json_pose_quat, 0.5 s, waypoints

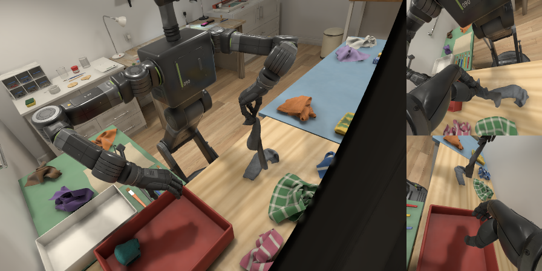R 344 -409 1002, 0 0 -100, 47 88 0, 56, tips 15 11 124, 22 83 125, 4 83 126, -13 83 122, -28 85 109. L 401 -11 1100, 10 4 -99, 86 49 11, 0, tips 15 -47 123, 25 -46 124, 5 -48 126, -13 -47 122, -28 -49 110. Base. Camera 843 -561 1619, -63 44 -64, 68 72 -17
{"right": {"position": [0.344, -0.409, 1.002], "rotation": [0.001, 0.241, 0.971, 0.001], "gripper": 0.056, "thumb": [0.015, 0.011, 0.124], "index": [0.022, 0.083, 0.125], "middle": [0.004, 0.083, 0.126], "ring": [-0.013, 0.083, 0.122], "little": [-0.028, 0.085, 0.109]}, "left": {"position": [0.401, -0.011, 1.100], "rotation": [0.034, 0.503, 0.863, 0.042], "gripper": 0.000, "thumb": [0.015, -0.047, 0.123], "index": [0.025, -0.046, 0.124], "middle": [0.005, -0.048, 0.126], "ring": [-0.013, -0.047, 0.122], "little": [-0.028, -0.049, 0.110]}, "base": [0.000, 0.000, 0.000]}

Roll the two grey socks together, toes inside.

{"right": {"position": [0.344, -0.408, 1.002], "rotation": [0.001, 0.241, 0.971, 0.000], "gripper": 0.057, "index": [0.021, 0.083, 0.125]}, "left": {"position": [0.398, -0.072, 1.097], "rotation": [0.051, 0.626, 0.777, 0.050], "thumb": [0.017, -0.065, 0.114], "index": [0.020, -0.036, 0.120], "middle": [0.005, -0.042, 0.122], "ring": [-0.013, -0.046, 0.122], "little": [-0.027, -0.050, 0.109]}}
